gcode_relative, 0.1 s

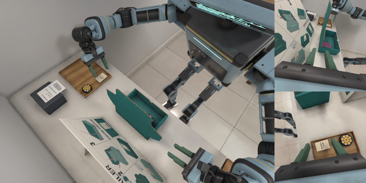R 594 -302 81, -5 48 -88, 99 14 2, 70. L 596 241 182, 13 -86 -50, -99 -16 1, 30. Base. Camera 800 224 811, -34 -36 -87, -79 61 6

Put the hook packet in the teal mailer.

T1 G91 G1 X2.2 Y-5.1 Z-1.5 A-0.1 B0.1 C1.0 S70.2
